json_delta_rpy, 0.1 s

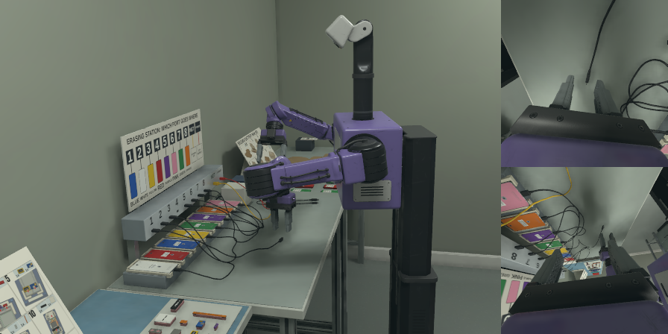R 361 -330 241, 12 56 -82, -98 21 0, 84. L 317 -77 59, -1 0 -100, 91 -41 -1, 40. Base. Camera 261 1574 691, 9 -97 -24, -100 -8 -5

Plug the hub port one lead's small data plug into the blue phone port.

{}
